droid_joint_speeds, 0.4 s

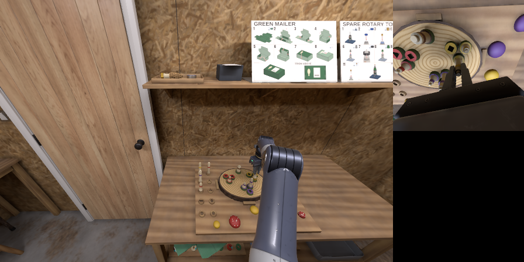R joints 23 59 47 0 74 -38, 624 -236 127, -1 0 -100, 26 -97 -1, 14. Torso joints 508. Base. Camera 33 151 760, 87 -1 -49, -1 -100 0

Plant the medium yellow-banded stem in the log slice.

[0.00, 0.04, 0.02, 0.00, -0.06, 0.00, 1.00, 0.000, 0.000, 0.000, 0.000]
